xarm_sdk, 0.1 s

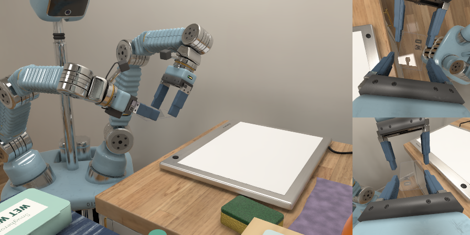R 428 289 101, -35 80 -49, 92 40 0, 67. L 404 342 101, 20 -48 -86, -92 -39 0, 86. Camera 1298 209 365, -93 18 -31, 18 98 0
right.set_servo_cartesian([427.6, 289.0, 100.8, -179.5, -60.9, 113.3])
right.set_gripper_position(604)
left.set_servo_cartesian([403.6, 342.4, 101.3, 180.0, -31.1, -66.9])
left.set_gripper_position(778)

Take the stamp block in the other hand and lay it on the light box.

right.set_servo_cartesian([427.6, 289.1, 100.8, -179.5, -61.0, 113.3])
right.set_gripper_position(506)
left.set_servo_cartesian([404.6, 342.3, 100.6, 180.0, -31.1, -66.9])
